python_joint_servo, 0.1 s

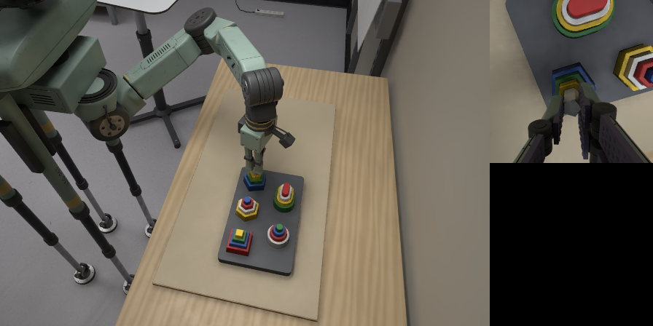R joints -49 111 72 105 64 100 -42, 660 -70 117, -1 -1 -100, -34 -94 1, 14. Torso joints 587. Base. Camera 724 -618 820, -10 61 -79, 98 17 0
arm.servo_j([-0.852, 1.936, 1.263, 1.841, 1.117, 1.746, -0.738])
arm.gripper.move(0.014)
torso.move(0.587)
base.move(0.000, 0.000, 0.000)

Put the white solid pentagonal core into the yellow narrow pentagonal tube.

arm.servo_j([-0.854, 1.929, 1.271, 1.851, 1.125, 1.737, -0.741])
arm.gripper.move(0.008)
